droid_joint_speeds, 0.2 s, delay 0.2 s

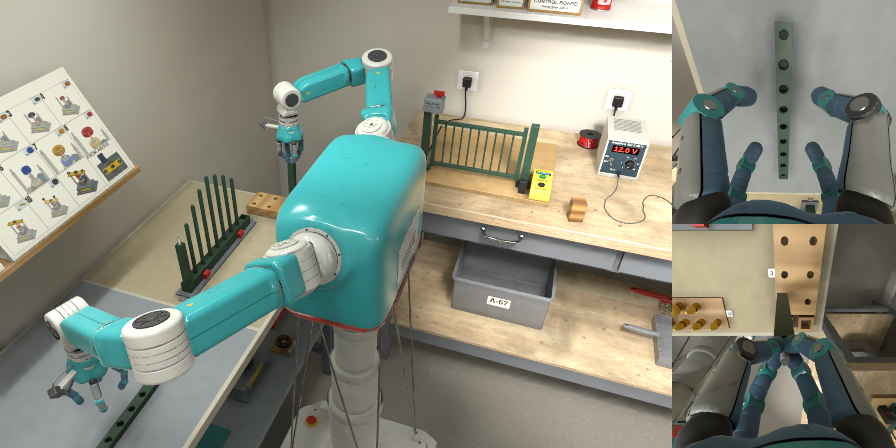R joints 81 96 -78 127 -78 81 2, 347 -379 237, 0 0 -100, -71 -70 0, 1, tips 0 -7 123, 8 0 123, 0 8 123, -7 0 123. L joints 68 95 -84 102 -81 69 66, 395 506 148, -1 0 -100, 69 72 -1, 68, tips 0 41 123, 41 0 123, 0 -41 123, -41 0 123. Torso joints 516. Base. Camera -338 1038 1132, 29 -75 -59, -94 -35 -1

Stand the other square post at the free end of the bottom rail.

[0.07, -0.62, 0.02, -0.52, -0.08, 0.11, 0.11, 1.00, 0.000, 0.000, 0.000, 0.000, 0.000, 0.000, 0.000, 0.000, 0.000, 0.000, 0.000, 0.000, 0.00, 0.00, 0.00, 0.01, 0.00, 0.00, 0.00, 0.46, 0.000, 0.000, 0.000, 0.000, 0.000, 0.000, 0.000, 0.000, 0.000, 0.000, 0.000, 0.000, 0.000, 0.000, 0.000, 0.00]
